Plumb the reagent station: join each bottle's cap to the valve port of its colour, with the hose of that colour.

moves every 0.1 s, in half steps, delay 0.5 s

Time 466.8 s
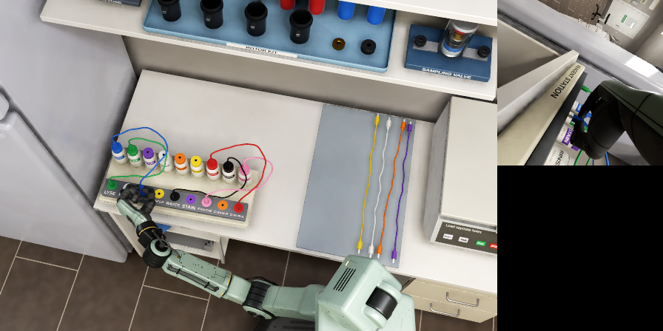C566 R405921422520517596402500520000t524541629i524567631m508554575r486552567e501927331

R502494500
R500492500
R500492500
hold
hold
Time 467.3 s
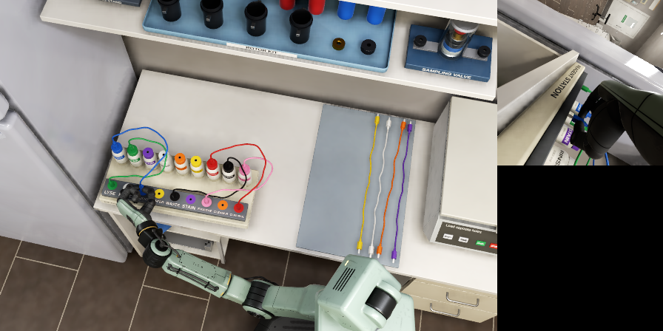C566 R405921422520518596402501520000t524541629i524567631m508554575r486552567e501927332

hold
R500500500496500499500
R498502500494500497500
R498506500493500496500
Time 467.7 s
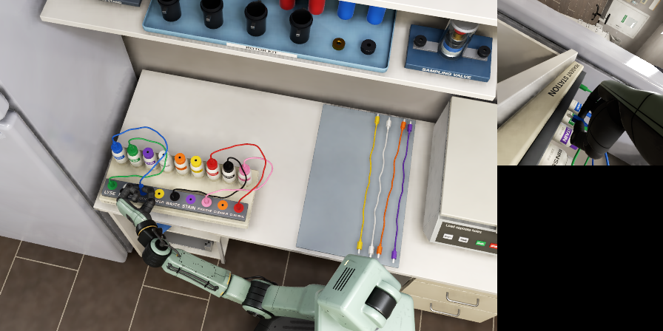C566 R405920422520518596402501520000t524541629i524567631m508554575r486552567e501927332

R500510500
R500508500496500499500
R500510500i506474479
R500512500
hold
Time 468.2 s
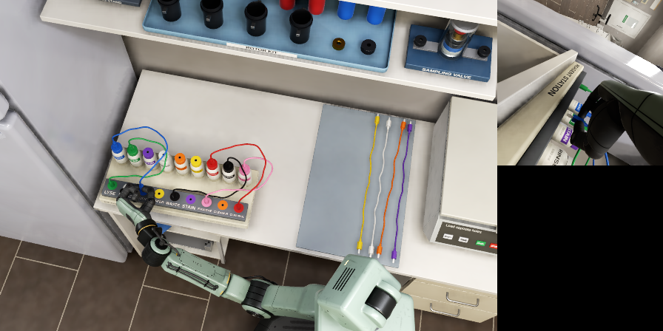C566 R405921422520520596402503520000t524541629i524567631m508554575r486552567e500926332

R500514500
hold
hold
R500512500
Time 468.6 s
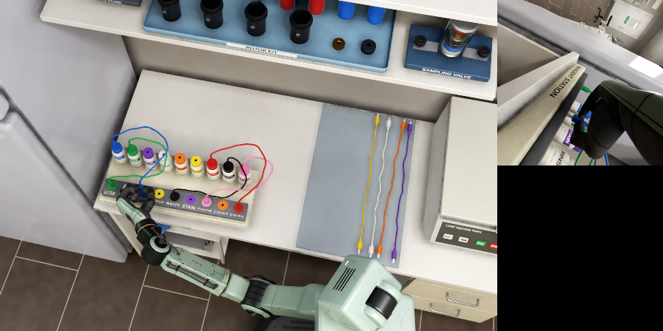C566 R405921422520522595402503520000t524541629i525567631m508554575r486552567e500926332

R500508500
R500504500
R500498500
R500496498
R500492498
hold
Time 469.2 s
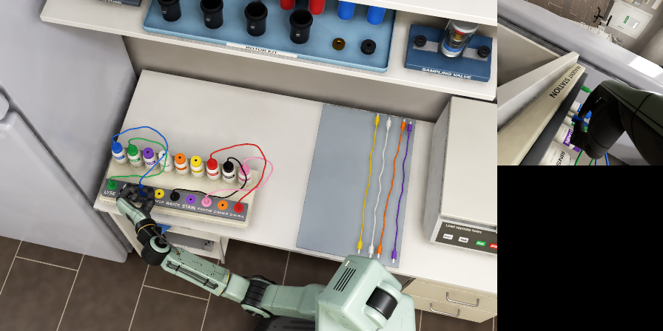C566 R405921422520522595402503520000t524541629i525567631m508554575r486552567e500926332

Rt502525486i506474479
hold
hold
R500500502
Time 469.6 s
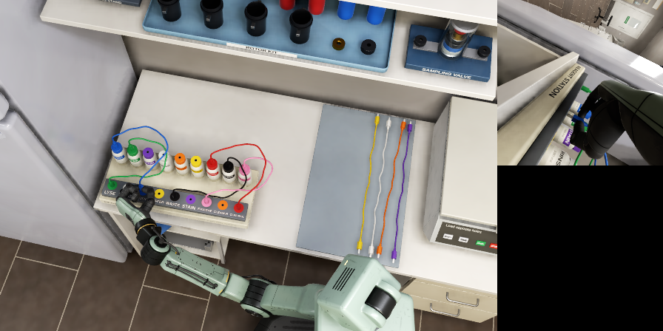C566 R405921422520523595402504520000t524541629i525567631m508554575r486552567e499926332

R499502504502500500500
R501506504
R502508502
R500508502
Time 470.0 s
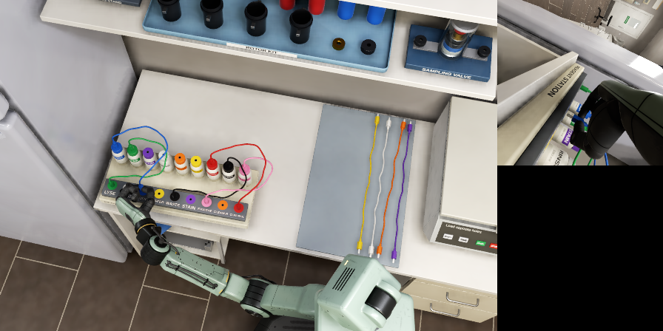C566 R405921422520522595402504520000t524541629i525567631m508554575r486552567e499926332

R500510500
R500512500
R500514500
hold
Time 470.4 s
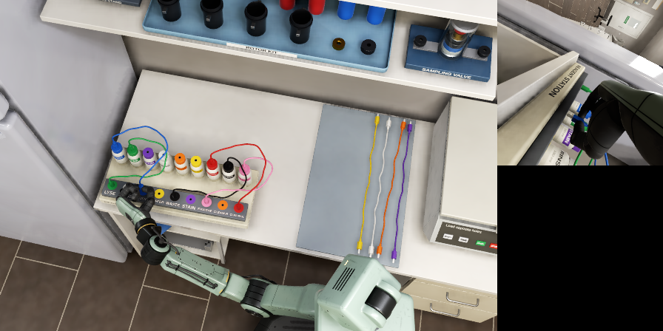C566 R405921423520522596402504520000t524541629i525567631m508554575r486552567e500926332

hold
R500510500
R502508502
R502502502
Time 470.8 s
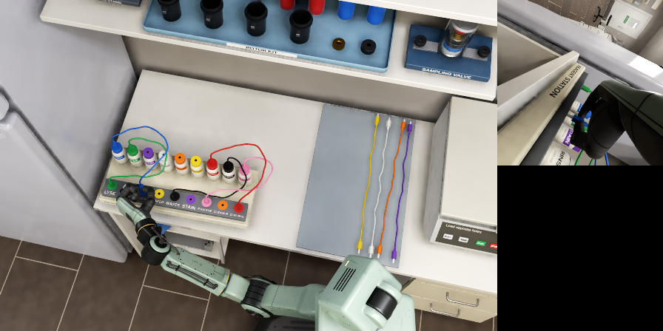C566 R405921423520521596402503520000t524541629i524567631m508554575r486552567e500926332

R500498500
R500494498
R500492500
hold
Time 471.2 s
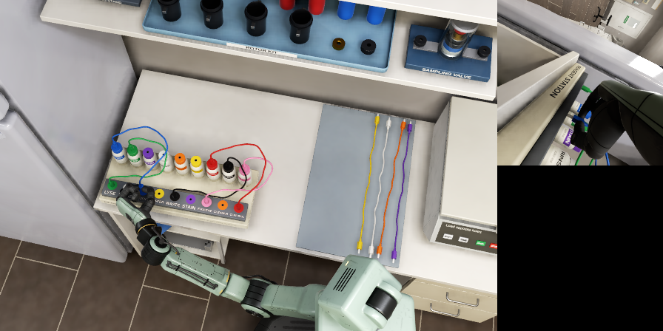C566 R405922423520522596402503520000t523542629i524567632m508554575r486552567e500926332

hold
hold
hold
hold
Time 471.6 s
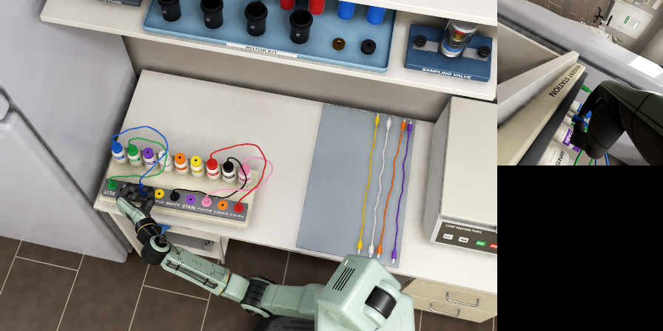C566 R405921423520522595402504520000t524541629i525567631m508554575r486552567e499926333

R501500496
R501502494500502500500
R501504494
R501506494
R501508496
R500510498
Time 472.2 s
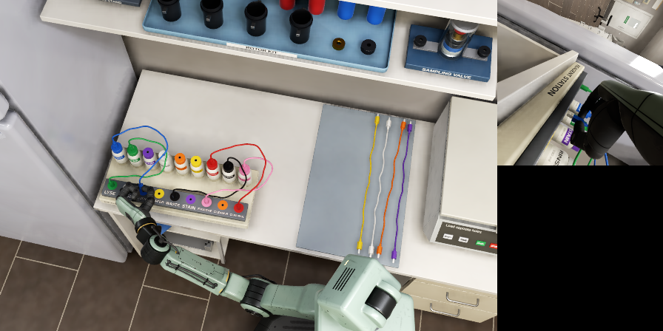C566 R405921423520522595402504520000t524541629i525567631m508554575r486552567e499926332

R502510500
R502510498
R502508498498500498500
hold
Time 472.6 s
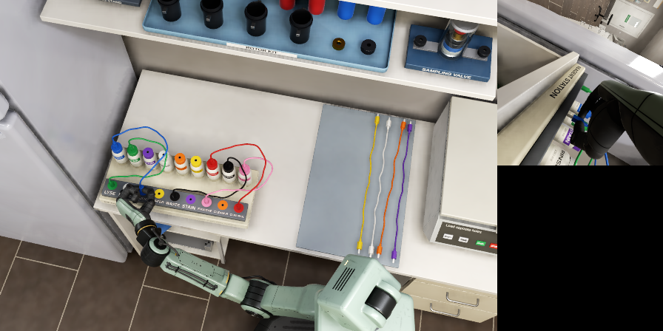C566 R405922422521522595402503521000t524541629i525567631m508554575r486552567e500926332

hold
R502510498498500500500
R502514498500500502500
R502518498500500502500
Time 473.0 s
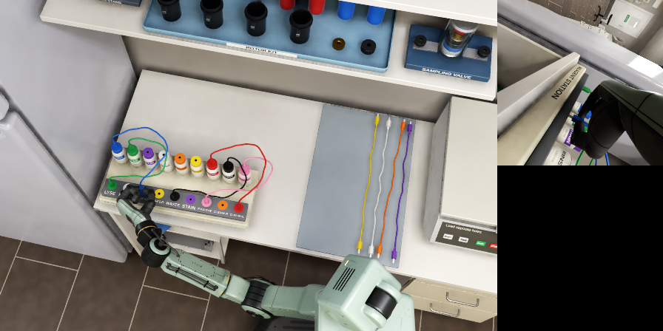C566 R405922422521521595402503521000t524542629i524567632m508554575r486552567e500927332

R504522501498500502500
R504522501500500502500t502524486i507473477
R504524501499500504500
R504528501
R506532501498500502500
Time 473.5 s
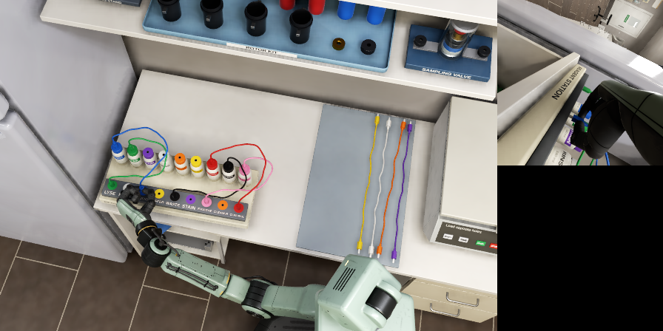C566 R405923422521522595402502521000t523542629i524567632m508554575r486552567e500927332

R506534501500500502500t505525484i506474481
R506536501500500502500
R506538501
R506538503
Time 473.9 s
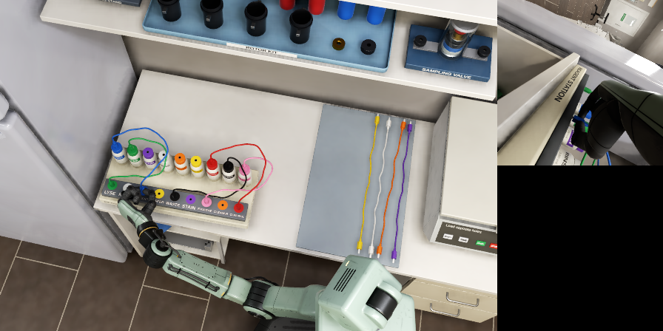C566 R405924422520522596402499520000t521542629i524567632m508554575r486552567e501928331

R506526501
R504518501497500493500
R502512500498500491500
R502506500498500491500
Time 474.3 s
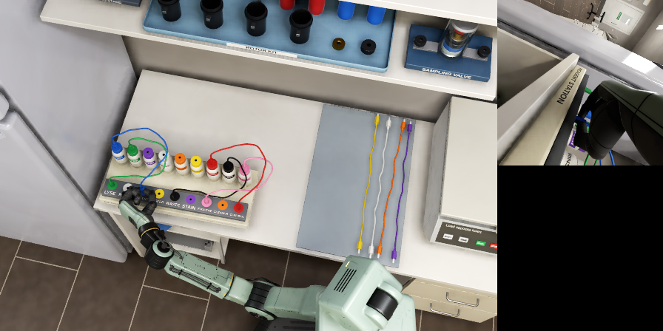C566 R405926421518523596402495520000t518543628i524568633m508554575r486552567e503928331

hold
hold
R500500500500500500500
hold
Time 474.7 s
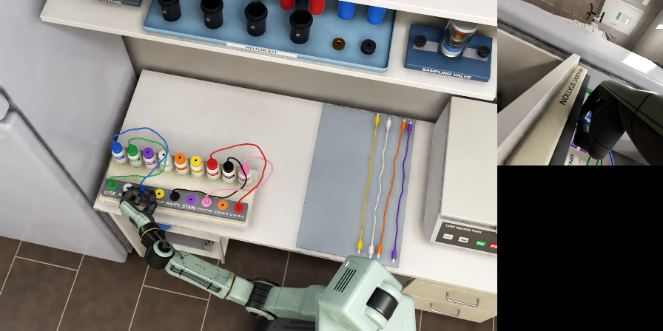C566 R405926422519523596402497520000t519543628i524568633m508554575r486552567e502928331

hold
hold
Rt505521487i505477483
R502504500500500498500t502509495i502489494
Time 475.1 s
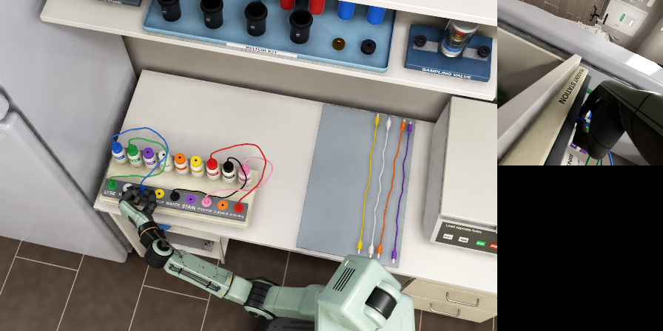C566 R405926422519524595402499520000t520543628i525568633m508554575r486552567e502928331

R502506500t500499500i500499500
R502508500500500498500i500501500
Rt500499500
Rt500499500i500501500
Rt500497500i500502500
Rt501493500i499507499m500499503r500499502
Rt502492500i499511498m500498508r500499506
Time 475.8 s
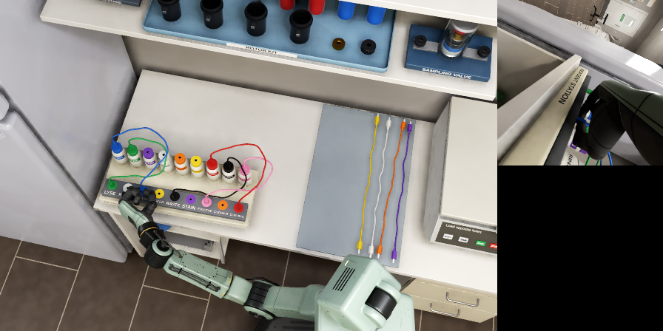C566 R405926421519523595402499520001t520542628i524569633m508554575r486552567e502928331

Rt502490500i498514497m500498509r500499506
Rt501490500i498512498m500499508r501499507
Rt500489502i499508499m500500506r501499506
Rt498490507i499507503m500501504r500498505
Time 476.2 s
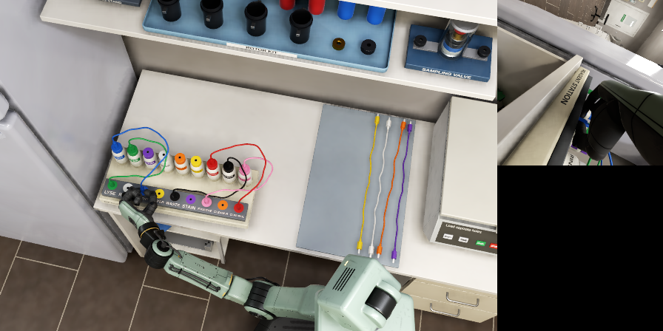C566 R405927422519523595402500520005t520538628i524572632m508554576r486551568e502928331

Rt496489513i498507509m500501503r500499503
hold
Rt500497504i499504506r500500501
Rt501501498
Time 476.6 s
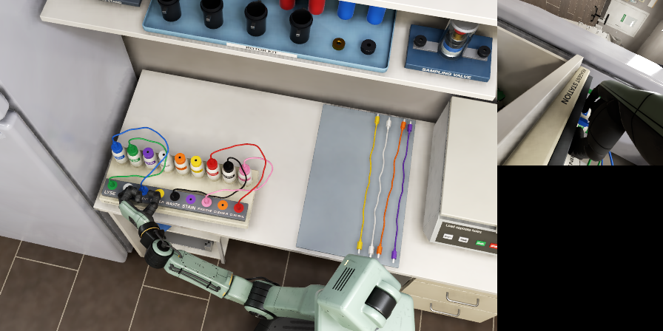C566 R405927422519523595402500520025t521526629i522587630m508552587r487550576e502928331

Rt501501498
R498498500
R499496496
R498496489
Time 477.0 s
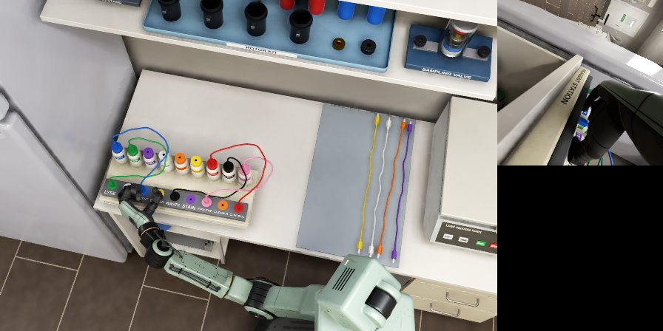C566 R405927422519523595402500520039t518515641i520595639m508553589r487548579e502928331

R496494481
R494490470
R491484451
R486478434
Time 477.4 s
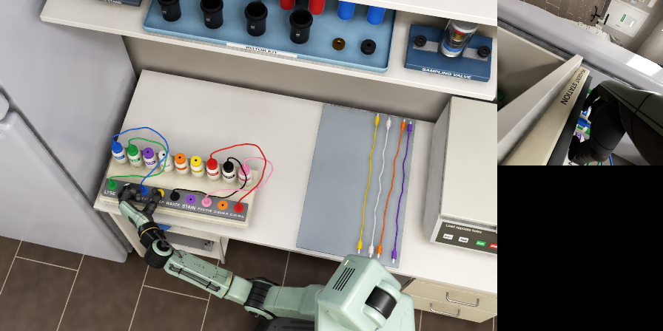C566 R405927421519523595402500520039t519516639i520596640m508553589r486548580e502928331

R487474432
R487474440
R491482464
R496492487
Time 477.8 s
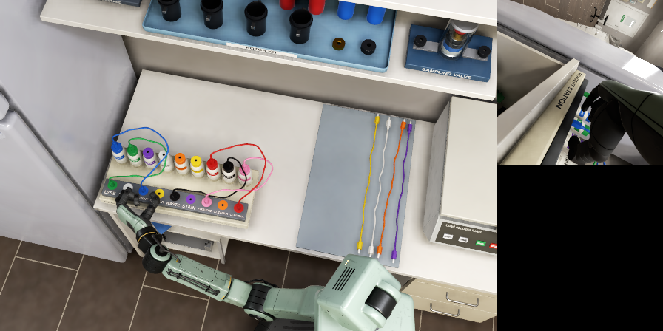C566 R404924414519523595402500520039t519516639i520596640m508553589r486548580e501928328

hold
hold
hold
R500492500e498492500
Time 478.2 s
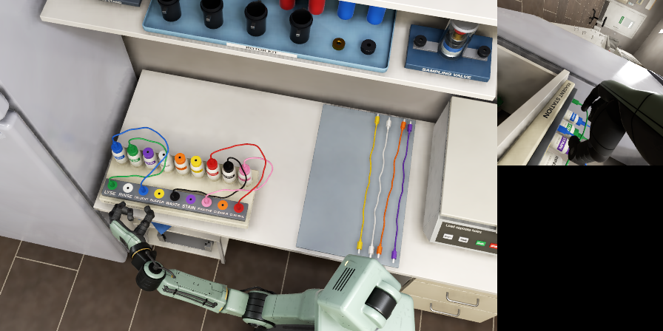C566 R401919402519523595402500520039t519516639i520596640m508553589r486548580e500928324

R500478500e498478500
R502462500e498464500
R502452500e498458500
R500450500e498456502
R500456500e498456500
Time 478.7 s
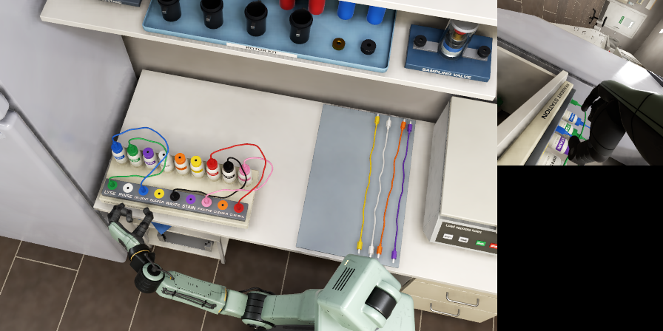C566 R401919402519523595402500520039t519516639i520596640m508553589r486548580e499927324

R500468500e502458498
R502484500e502474498
hold
R500502500
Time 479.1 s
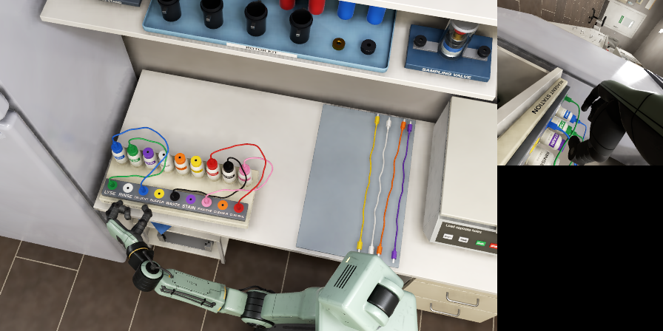C566 R401910402519523595402500520039t519516639i520596640m508553589r486548580e499919324

hold
hold
R512498490500504498500t501501498i500499498
R529498477502506498500t502505492i501495492
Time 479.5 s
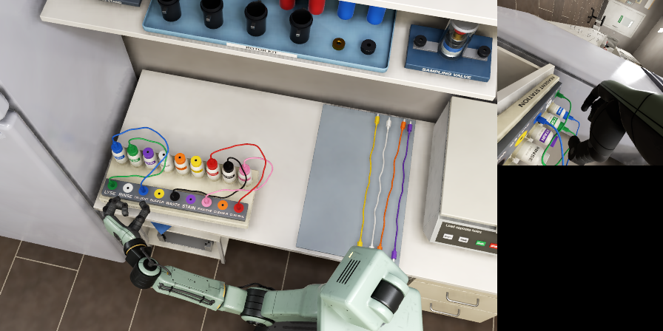C566 R401904402519523595402500520039t519516639i520596640m508553589r486548580e500913324

R551498457502510498500t503508490i502492491
R570496442504514499500t502510493i502491494
R583496433504518499500t501510497i501491498
R588498427505520497500t501508499i501494499
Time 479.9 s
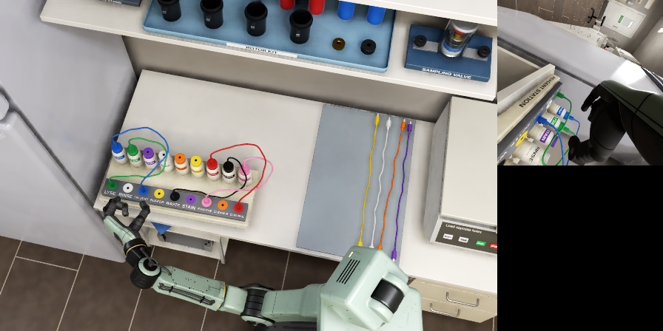C566 R401905402520523595402500520039t519516639i520596640m508553589r486548580e500913323

R588496427505520497500t500505500i501495500
R590496428507522497500t500503500i500496500
R592496428507522497500t499500500i500497500
R592496428505522497500t500501500
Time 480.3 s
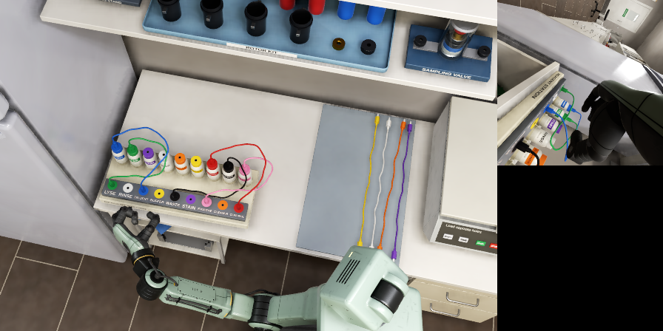C566 R414904392527521594404500528024t522526629i522586631m508553589r486548580e508919317

R591496430505520497500t500499499i500498499
R592498438504520499500t501506497i501492497m500500497r500500498
R598500460500518502500t500501500i500500501m499500500r501500500
R601502485497514504500t501504499i501497499m500500499r500500499
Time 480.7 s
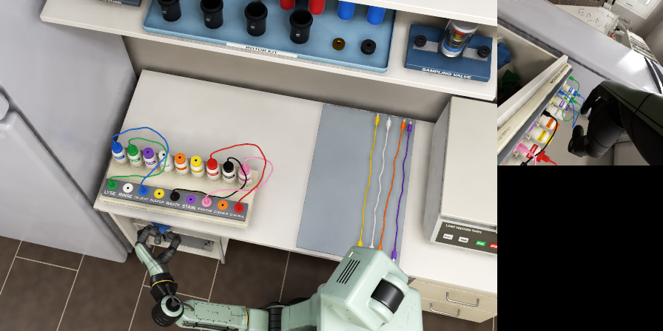C566 R434903376540516590409500541014t522533629i523580631m508553589r486548580e519924310

R606504509495512507500t500498501i499504501m500500502r500500501
R611506526492510509500
R613508536493510507500i499503501
R613508536493510505500
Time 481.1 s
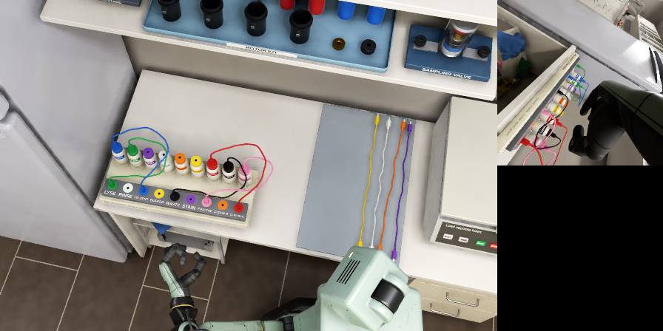C566 R455902362552514585415499552009t522535627i524574629m508553588r486548579e530927307

R611506536493512505500
R611506536493516503500
R609508536494520501500
R609508538494524501500
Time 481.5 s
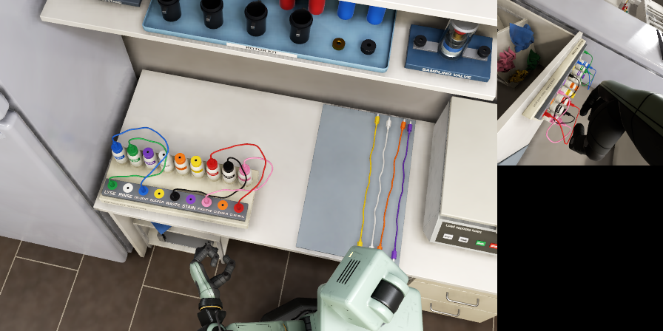C566 R479904364556521580418497558012t522535628i523578630m508553590r487548580e549930310

R608508540493530503500
R606508539493534503500
R597506535495536503500
R589506534497536504500
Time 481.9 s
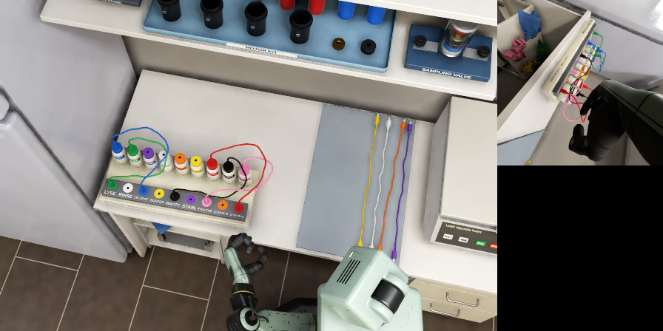C566 R504905372563527573424498566012t522534628i523578630m508553590r487548580e567929310

R583506533497538506500
R579506532499538506500
R575504531499536506500
R573504531501536506500
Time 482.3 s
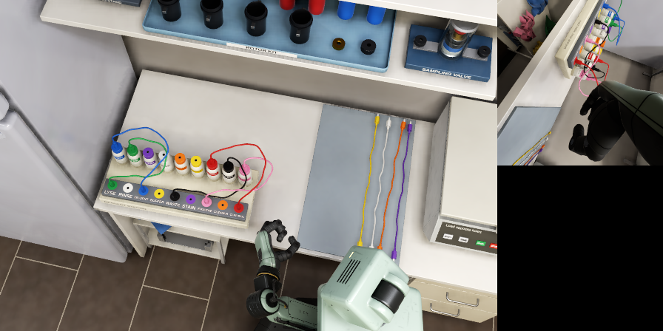C566 R528907380577532555441501581012t522534628i523578630m508553590r487548580e574928305

R573504533502538509500
R572504537504540511500
R564504547511540518500
R556502556519542526500
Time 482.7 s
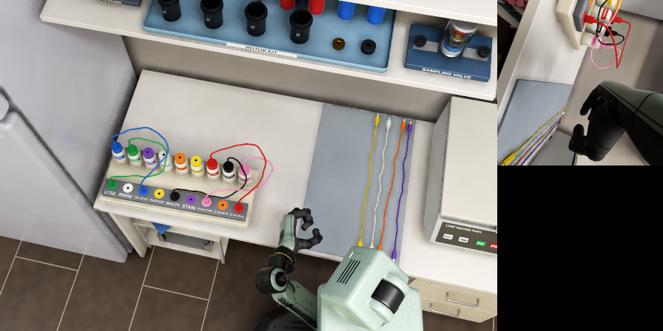C566 R547909386588537531466501594012t522534628i523578630m508553590r487548580e569929301

R547502562528542532500
R538500567534540533500
R533500572538538534500
R534502574538538534500
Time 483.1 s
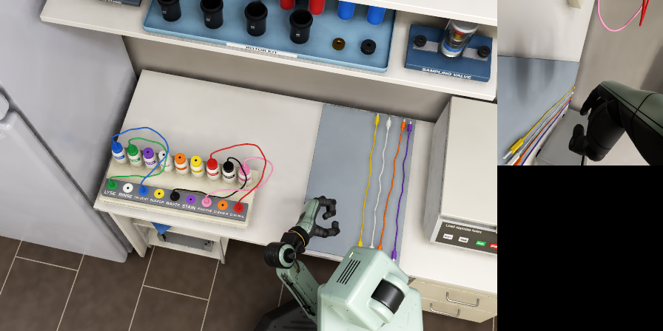C566 R563910392590544505495498600012t522534628i523578630m508553590r487548580e558930305

R536502576538538534500
R538502579540538534500
R540504579540538534500
R543504582539540532500
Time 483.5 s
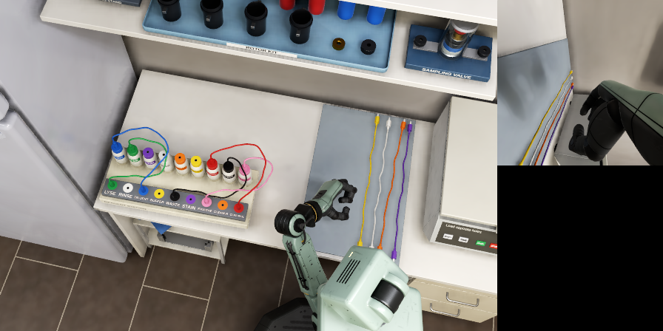C566 R572911405575565490529480594012t522534628i523578630m508553590r487548580e550929321

R542504586539542532500
R544506588539542532500
R545508590537544532500
R545508590535544531500
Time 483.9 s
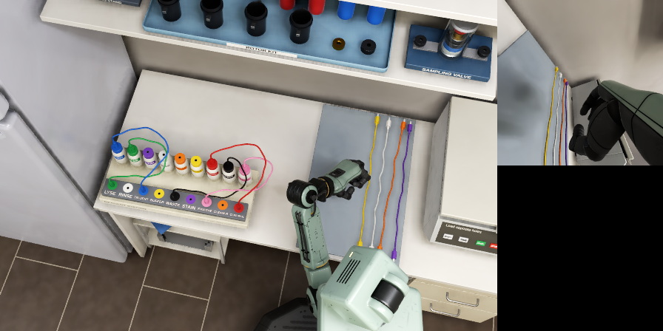C566 R579913421553585493561468572012t522534628i523578630m508553590r487548580e548926338

R547508593531546529500
R547508595529550528500
R543512592524548525500
R540514585518542522500
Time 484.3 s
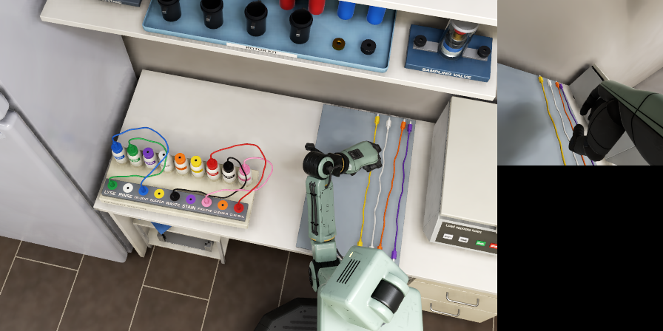C566 R587915440530595505587471539012t522534628i523578630m508553590r487548580e551920355

R532526574513532517500
R523538560510522512500
R515550546505512507500
R512552535
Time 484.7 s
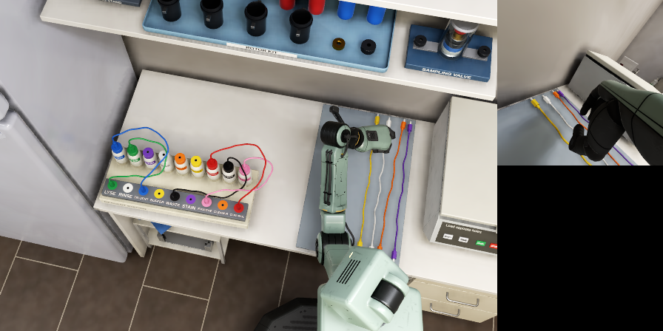C566 R596918460513598518599487500012t522534628i523578630m508553590r487548580e557908374

R505544525
R503530517
R500516508
hold
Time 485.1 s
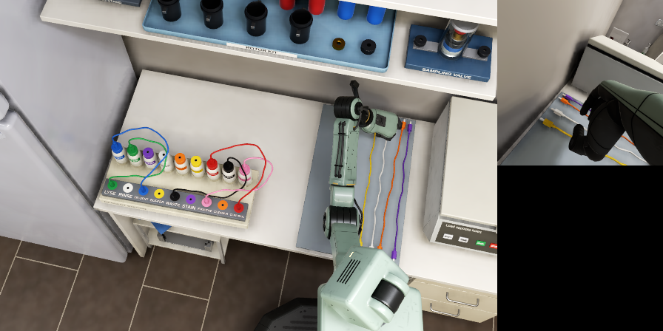C566 R602925475506597523598499478012t522534628i523578630m508553590r487548580e561898384

R500500500
hold
hold
R501502506
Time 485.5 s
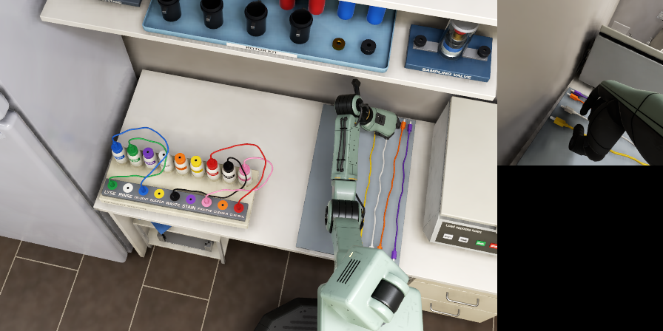C566 R603933480506597523597500478012t522534628i523578630m508553590r487548580e561897386

R503508515
R504512523502500500500
R504516529
R503520527
R502520519
